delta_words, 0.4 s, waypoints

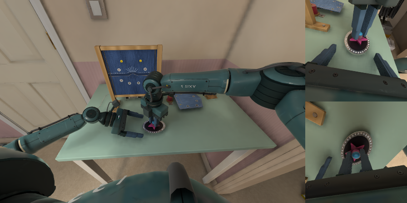R 6 393 303, 1 100 -1, 72 -1 -70, 21. L -56 412 300, 92 40 6, 6 0 -100, 98. Base. Camera 432, 0 66 75, 100 0 0

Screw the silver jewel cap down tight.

R down 3 tipaway 1 cw 48 close 21 L down 1 away 1 B500500500
